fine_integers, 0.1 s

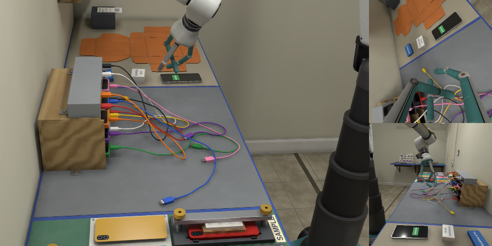R 433 -462 1006, 12 -56 -82, -16 80 -58, 46, tips 0 53 154, 15 8 199, -15 9 199. Base. Camera 1068 762 1596, -44 -74 -50, -87 48 5
43291,-46183,100592,-2892,29162,-9252,4605,0,5300,15378,1541,828,19927,-1545,880,19938,0,0,0

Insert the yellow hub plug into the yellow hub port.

45352,-48564,96746,-1106,29735,-9324,4591,0,5305,15378,1544,840,19922,-1533,884,19943,4,5,0
